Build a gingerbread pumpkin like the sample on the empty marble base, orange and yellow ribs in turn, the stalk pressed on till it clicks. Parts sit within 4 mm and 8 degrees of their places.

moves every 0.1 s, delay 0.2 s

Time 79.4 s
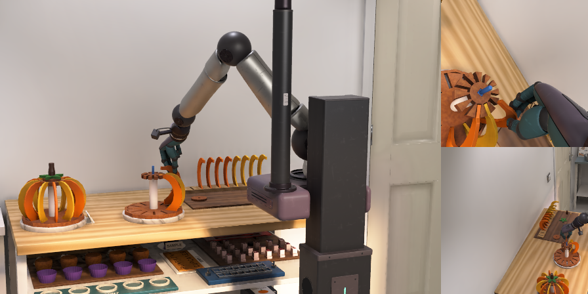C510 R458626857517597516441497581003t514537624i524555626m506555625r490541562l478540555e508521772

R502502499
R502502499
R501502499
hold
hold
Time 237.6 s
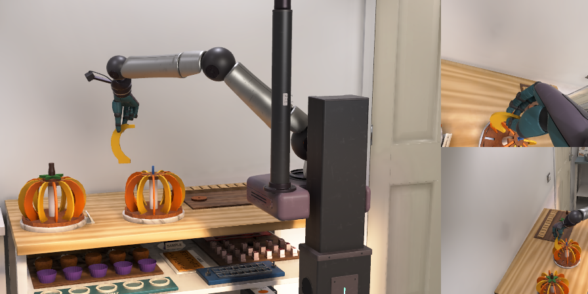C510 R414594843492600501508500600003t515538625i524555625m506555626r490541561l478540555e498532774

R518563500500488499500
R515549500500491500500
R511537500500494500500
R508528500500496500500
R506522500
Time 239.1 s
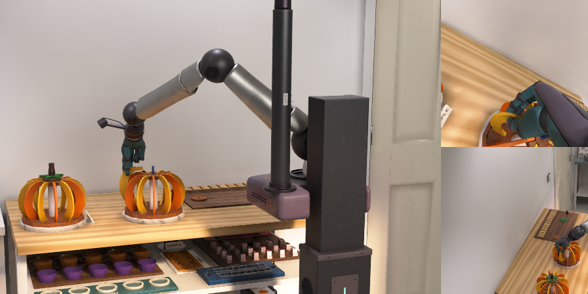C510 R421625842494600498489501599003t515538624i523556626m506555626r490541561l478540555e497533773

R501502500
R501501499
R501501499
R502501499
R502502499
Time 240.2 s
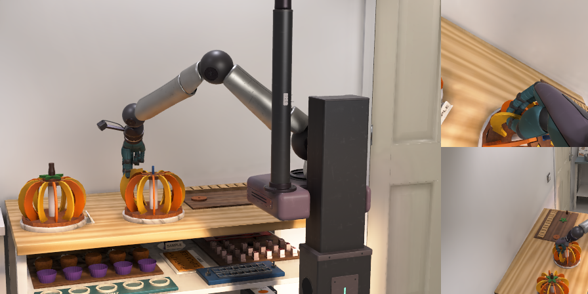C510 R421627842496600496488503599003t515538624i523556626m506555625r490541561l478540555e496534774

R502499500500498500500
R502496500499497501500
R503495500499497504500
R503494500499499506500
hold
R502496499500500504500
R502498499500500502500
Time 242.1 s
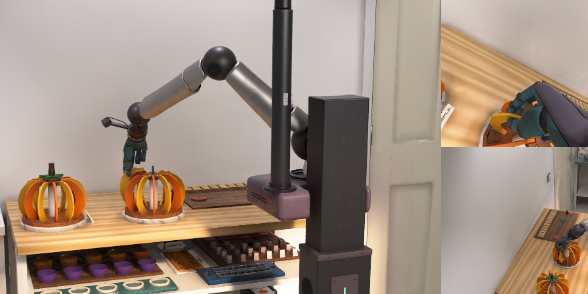C510 R421626843491600497488502599003t514538625i524555626m506556626r490541561l478540555e497533773

hold
R502501500
R501501499
R501502499
R501502499
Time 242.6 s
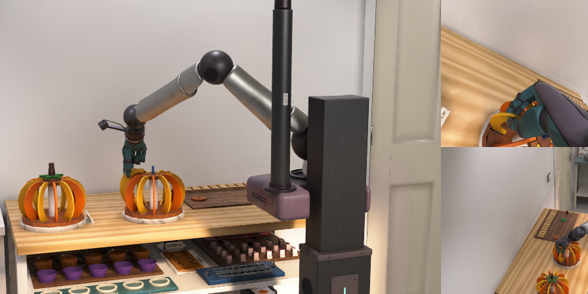C510 R421627843492600500492499600003t514538625i524555626m506556626r490541561l478540555e496534771

R501502499t501505498
hold
hold
hold
R502499498501499501500
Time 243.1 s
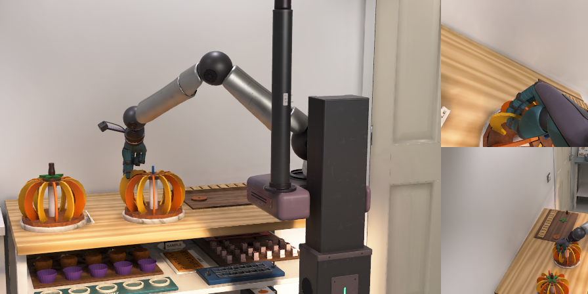C510 R421628843492600500492499600003t514538624i524555626m506556626r490541561l478540555e495535771

R502499497503499502500
R503499497503499504500
R505500498501499505500
R506500500500500505500
R507500500499500505500
R506499500500500504500
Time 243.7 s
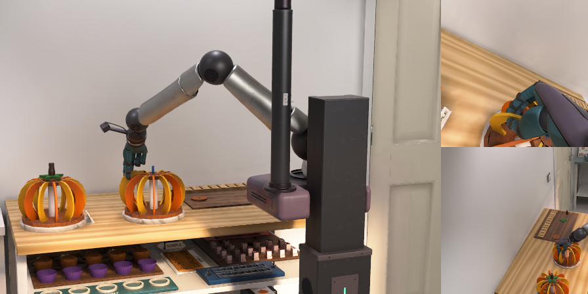C510 R422628842487599502491497600003t514538624i524555626m506556626r490541561l478540555e496534769

R506500500500500504500
hold
hold
hold
hold
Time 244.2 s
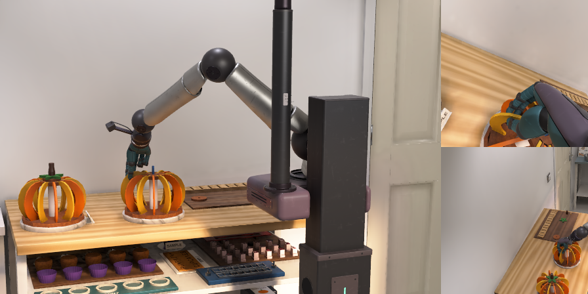C510 R423628842483599502491496600003t514538624i524555626m506556626r490541561l478540555e497532768

R503501499502500501500
R504503499504500503500
R504505498505501503500
R504504498504501503500t501503499
R503502499t500501500i500499500m500499500
Rt500499500i500501500m500501500
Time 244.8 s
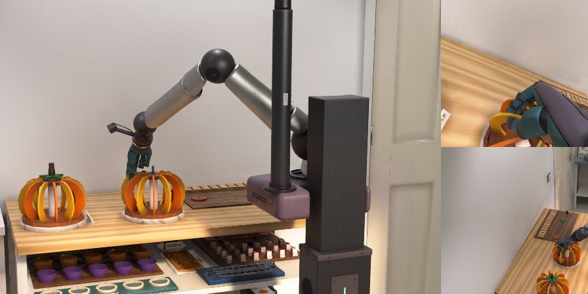C510 R424630842480598506492492599003t514538624i524555626m506556626r490541561l478540555e496534764

R502500500501500500500t500497500i500504500m500503500
Rm500503500
hold
Rm500502500
Rm500502500
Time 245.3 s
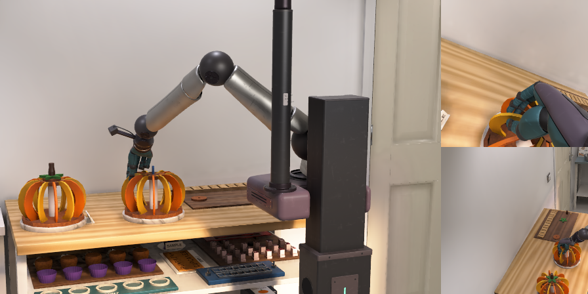C510 R424630842480598508492491599008t514535624i524558626m506557626r490541561l478540555e496535762

Rt500501500
Rm500503500
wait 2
Rm500503501
R502493501
R502482501
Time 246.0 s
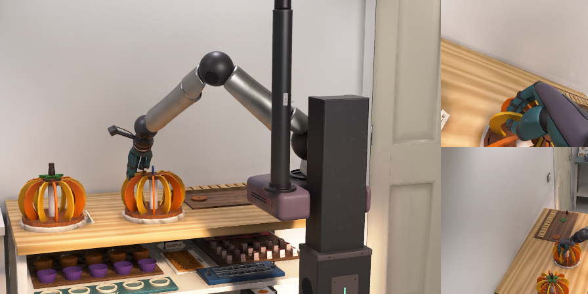C510 R424630842480598508492490599009t514535624i524559626m506559625r490541561l478540555e496535762

R502466501t500488500i500512500m499515500r500500502l500500501
R501451499499500499500t500476500i500524500m499528499r500499503l500499503
R510449507499501498500t501472500i500527500m500527499
R526459523498502496500m500516500r500500502l501499503
R542479540498503495500r500500502
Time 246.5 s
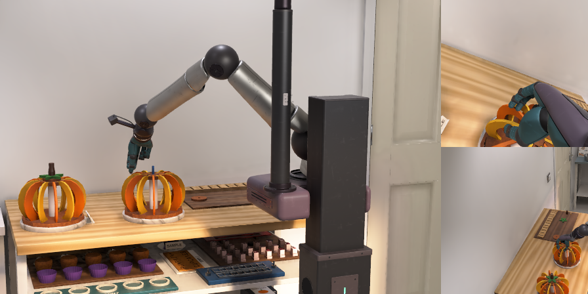C510 R424620843480598507492491599043t514520625i524575626m506579625r490541564l478540557e500530763

R552500550498502495500
R557516553498502495500m500499500
R558523554498502495500
R559526554498502495500
R559527555498502496500
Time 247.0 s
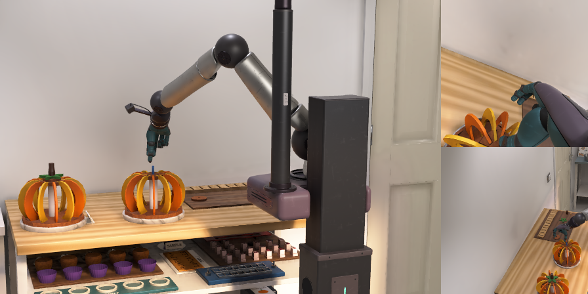C510 R441615859487599505495494600069t515505624i524588626m506589625r490540566l479539560e507523773

R559528554498502496500
R559529555498502496500
R557533552498502495500
R555538550498503495500
R545544541499503496500
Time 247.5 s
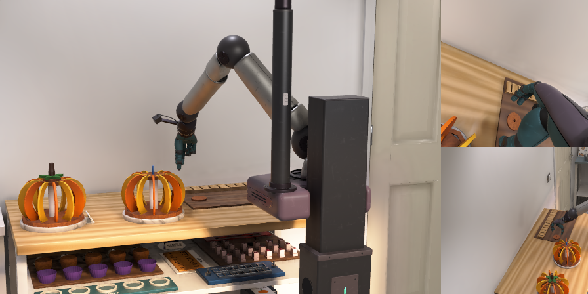C510 R465627882493600502497497600068t515505624i524588626m506589625r490540566l479539560e508524789

R530549527499502496500
R516548513
R506542504499501498500
R503530501
hold
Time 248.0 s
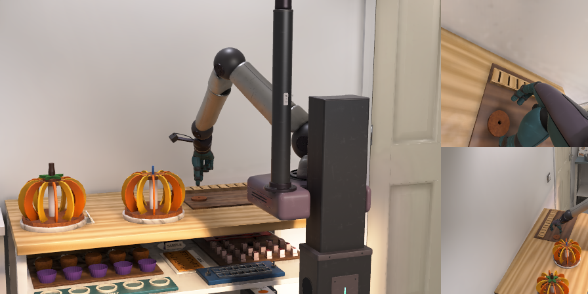C510 R479647895500600500500500600068t515505624i524588626m506589625r490540566l479539560e504536806

R501506500
hold
hold
hold
R501507499
R501515499
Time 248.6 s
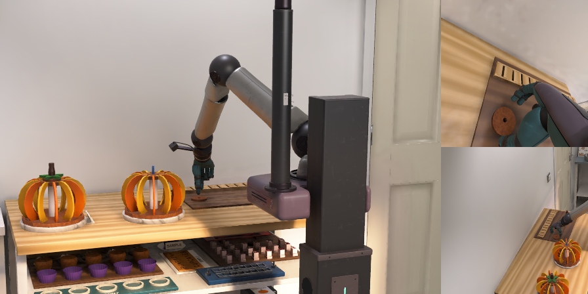C510 R479652895500600500501500600068t515505624i524588626m506589625r490540566l479539560e502539807

R501520499
R502520499
R502514500
hold
hold
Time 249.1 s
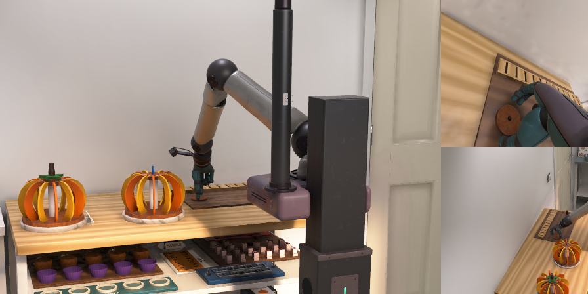C510 R479658895500600500501500600068t515505624i524588626m506589625r490540566l479539560e500543808

Rt500506500i500496500m500495500
hold
hold
Rt500505500i500496500m500495500
R501500498i500496500m500495500
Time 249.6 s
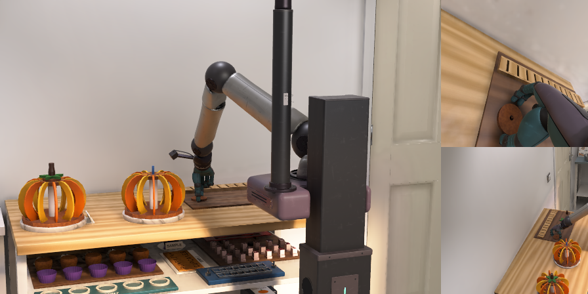C510 R479659895500600500501500600060t515510624i524585626m506585625r490540566l479539560e499544808

Rt500504500i500496500m500495500
Rt500504500i500495500m500495500
Rt500499500m501500500
Ri500495500
Ri500494500m500501500
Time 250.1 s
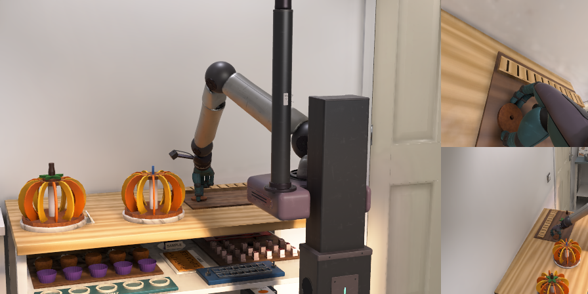C510 R479659895500600500501500600052t515513624i524581626m506580625r490540566l479539560e499544808

hold
Ri499494500
Rt500505500i499498500m500498500
Rt500508499i499498499m500497499r500500497l500500498
hold
Rt500507500i500496500m500497500r500500497l500500497
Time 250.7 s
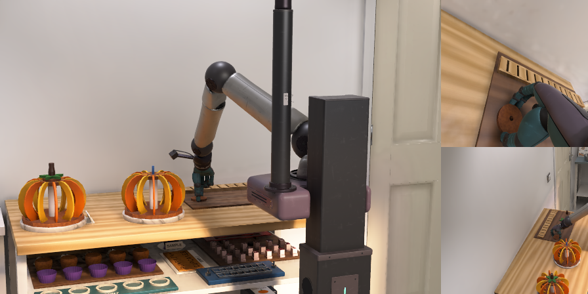C510 R479659895500600500501500600052t515512624i524577626m506580625r490540566l479539560e499544808

Ri500495500r500500497
Rt500505500r500500497l501500498
Rl501501498
hold
Rt501506499r500501499l500501498
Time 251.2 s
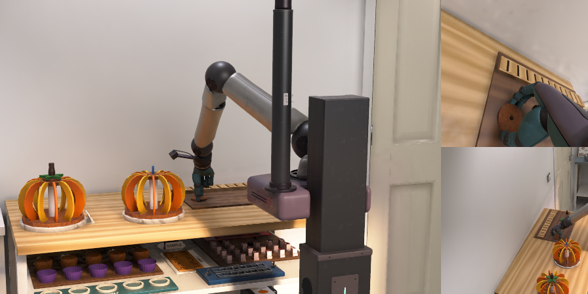C510 R479659895500600500501500600051t515513624i524578626m506579625r490540560l479540555e499544808

R501494499
R501482499
R497466493
R489451482e514467478
R479444467e513463465
R469442455
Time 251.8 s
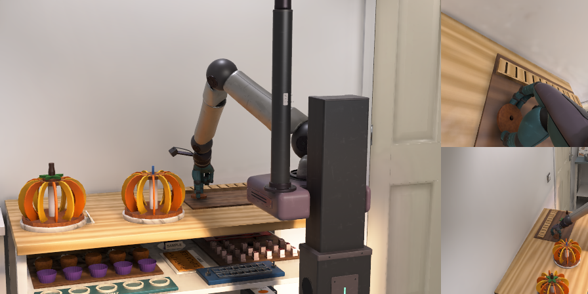C510 R478653894500600500501500600050t515513624i524577626m506579625r490541560l479540554e502538805

R464444447
R461446443
R461447441500500500500
R460447441
R460449441
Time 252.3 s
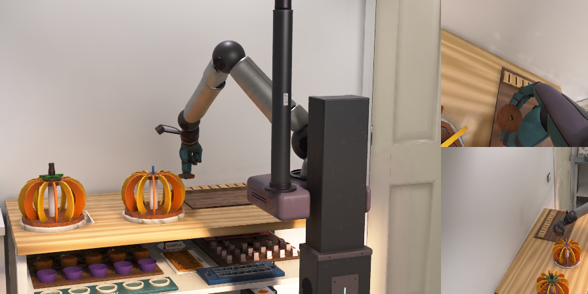C510 R465630875500600500501500600050t515513624i524577626m506579625r490541560l479540554e506525785

R461454442
R466467449
R474486460
R484500475
R492504487
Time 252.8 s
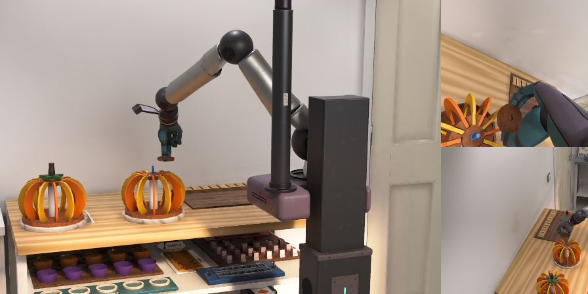C510 R450613855500600500501500600050t515513624i524577626m506579625r490541560l479540554e510520773

hold
R501500498
hold
hold
R497502495
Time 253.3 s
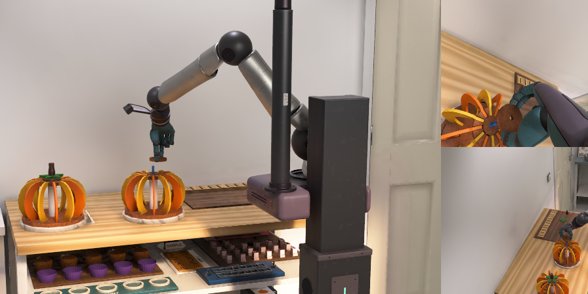C510 R446613848500600500501500600050t515513624i524577626m506579625r490541560l479540554e509521770

R492505492501500500500
R490507490502500500500
R491507491
R494506493
R497505496
R499504497
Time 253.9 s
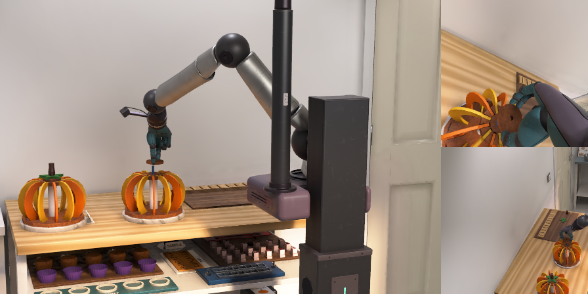C510 R443616845500600502501498600050t515513624i524577626m506579625r490541560l479540554e507523768

R500503498
R501502498
R502501499
R502501499
R502501500
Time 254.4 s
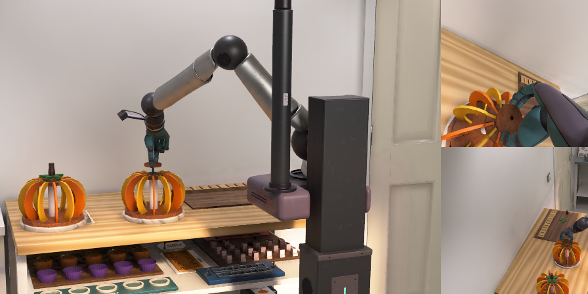C510 R442618845500600502501498600050t515513624i524577626m506579625r490541560l479540554e506524767

hold
R501501500
hold
hold
hold
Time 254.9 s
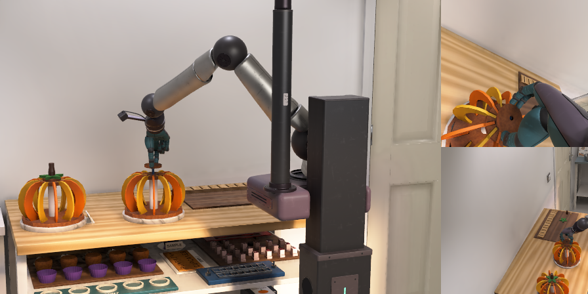C510 R442618845500600502501498600050t515513624i524577626m506579625r490541560l479540554e505524767

R502507499
R502514499
R502517499
R501514499
R501509499
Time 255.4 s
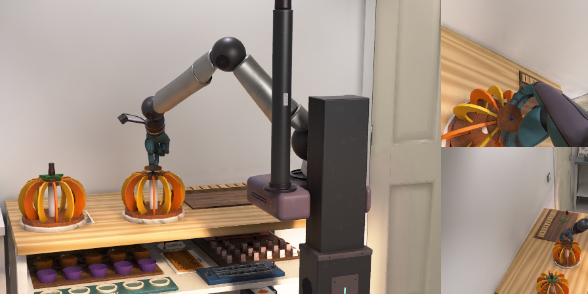C510 R442622845500600502501498600050t515513624i524577626m506579625r490541560l479540554e504525767

hold
hold
hold
R502499500t500505500i500497499r500501499
Rt500502500i500499500m500499500r500500499
Rt500499500i500501500m500501500r500500501
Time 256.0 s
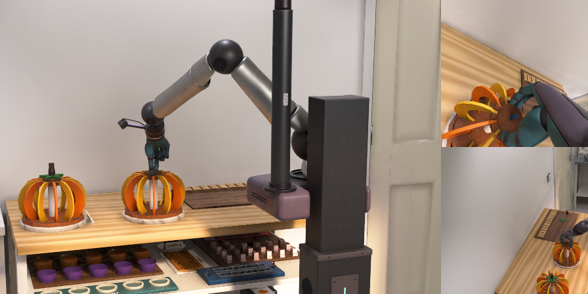C510 R442624845500600502501498600050t515513624i524577626m506579625r490541560l479540554e503527767

Rt500497500i500503500m500503500r500500501
Rm500503500
Ri500502500
R501498499
R501492499
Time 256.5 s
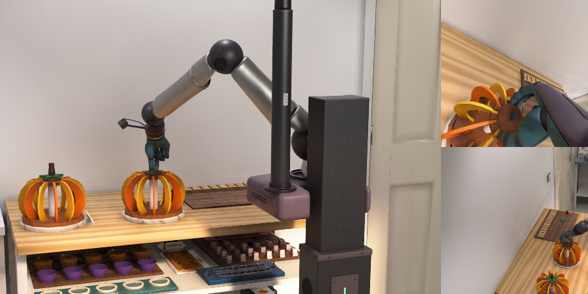C510 R442624845500600502501498600056t515510624i524580626m506582625r491541560l479540553e503527767

R501484499i500502500l500500501
R501478499t500501500r500500502
R501478499l500499502
R502484499i499500500r499500502
Rt500501500r499500502l500500502
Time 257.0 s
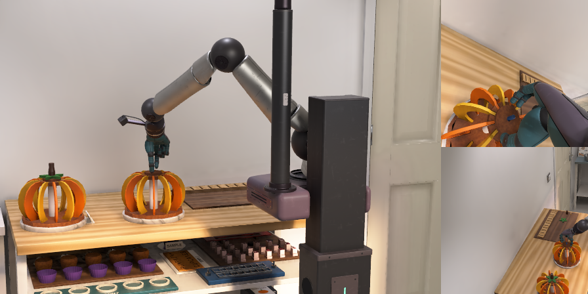C510 R442620845500600502501498600057t515510624i524582626m506582625r491541561l479540554e505524767

Rl500500502
R501498500r500500502
Rr500500502l500500502
hold
Ri500501500m500499500
Rt500495501i499507501m499488495
